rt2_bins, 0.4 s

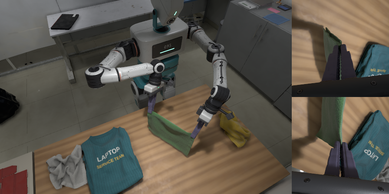R 391 -239 1037, 31 -31 -90, 41 -81 42, 4. L 624 -112 1037, 13 -41 -90, 45 -78 42, 4. Base. Camera 870 -481 1835, -57 26 -78, 44 90 -3

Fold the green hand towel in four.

0 128 128 128 128 128 128 255 128 128 128 128 128 128 255 128 128 128
